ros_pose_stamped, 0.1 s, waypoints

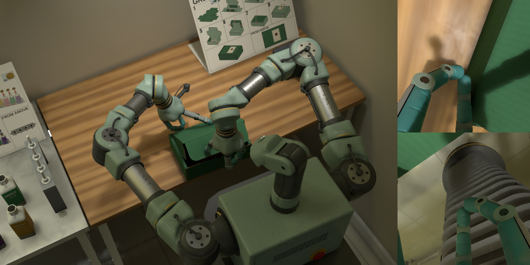R 320 -3 959, -9 -5 -99, -87 -49 10, 57, tips 0 -92 143, 8 4 147, -7 4 147. L 582 54 873, -4 -34 -94, -62 -73 29, 74, tips 0 118 121, 7 -4 147, -8 -4 147. Base. Camera -450 381 2262, 56 -21 -80, -40 -92 -4
right_pose: {position: {x: 0.3203, y: -0.0032, z: 0.9590}, orientation: {x: 0.862, y: -0.504, z: -0.025, w: 0.045}}
right_gripper: {position: 0.0569}
right_thumb: {thumb_x: 0.0000, thumb_y: -0.0923, thumb_z: 0.1427}
right_index: {index_x: 0.0077, index_y: 0.0043, index_z: 0.1466}
right_middle: {middle_x: -0.0073, middle_y: 0.0039, middle_z: 0.1472}
left_pose: {position: {x: 0.5820, y: 0.0536, z: 0.8734}, orientation: {x: 0.929, y: -0.328, z: 0.039, w: 0.170}}
left_gripper: {position: 0.0740}
left_thumb: {thumb_x: 0.0000, thumb_y: 0.1180, thumb_z: 0.1214}
left_index: {index_x: 0.0072, index_y: -0.0041, index_z: 0.1470}
left_middle: {middle_x: -0.0078, middle_y: -0.0038, middle_z: 0.1466}
base: {forward: 0.0000, left: 0.0000, turn_left: 0.000}

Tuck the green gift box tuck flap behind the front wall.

right_pose: {position: {x: 0.3270, y: -0.0034, z: 0.9480}, orientation: {x: 0.866, y: -0.498, z: -0.023, w: 0.046}}
right_gripper: {position: 0.0563}
right_thumb: {thumb_x: 0.0000, thumb_y: -0.0924, thumb_z: 0.1419}
right_index: {index_x: 0.0066, index_y: 0.0042, index_z: 0.1472}
right_middle: {middle_x: -0.0066, middle_y: 0.0038, middle_z: 0.1472}
left_pose: {position: {x: 0.5825, y: 0.0532, z: 0.8735}, orientation: {x: 0.929, y: -0.327, z: 0.039, w: 0.170}}
left_gripper: {position: 0.0728}
left_thumb: {thumb_x: 0.0000, thumb_y: 0.1172, thumb_z: 0.1225}
left_index: {index_x: 0.0067, index_y: -0.0036, index_z: 0.1465}
left_middle: {middle_x: -0.0072, middle_y: -0.0038, middle_z: 0.1465}
base: {forward: -0.0001, left: -0.0004, turn_left: 0.001}
